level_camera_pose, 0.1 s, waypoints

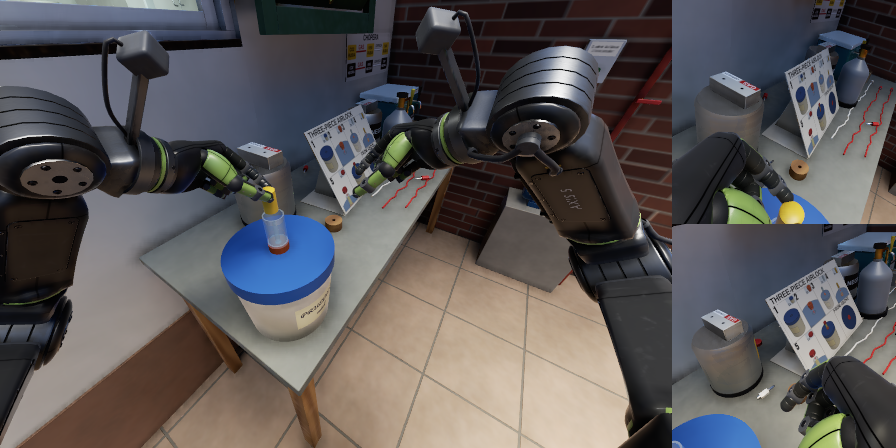R 40 182 345, -68 73 8, 12 0 99, 34, tips 15 13 124, 15 80 125, 7 44 74, -10 40 66, -21 39 60. L -112 193 331, 70 68 21, 29 0 -96, 10, tips 15 -28 124, 15 -61 125, 7 -45 63, -10 -43 56, -22 -42 51. Base. Head -5 38. Camera 510, 0 62 78, 100 0 0
R510545336432573508512500599034t500500500i500500500m500500500r500500500l500500500 L472548333570568521529500404010t500500500i500500500m500500500r500500500l500500500 B500500500 E500500

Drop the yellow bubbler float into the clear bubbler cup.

R510545336432573508512500599033m500499499 L472551333570568521529500404000t501489497i502511497l501502501 B501500499
